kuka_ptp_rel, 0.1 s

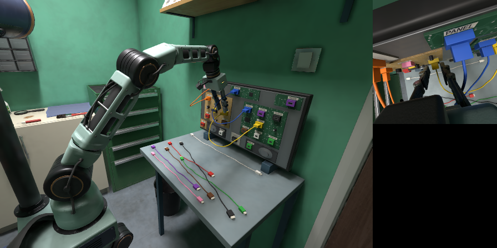R joints 21 32 34 60 -23 67 17, 708 -34 248, 44 -4 -90, -13 -99 -2, 34. Torso joints 147. Base. Camera -14 -516 488, 65 67 -37, 72 -69 2

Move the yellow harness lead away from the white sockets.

PTP_REL {A1 0.65, A2 -1.89, A3 0.08, A4 0.81, A5 0.68, A6 0.64, A7 0.17}
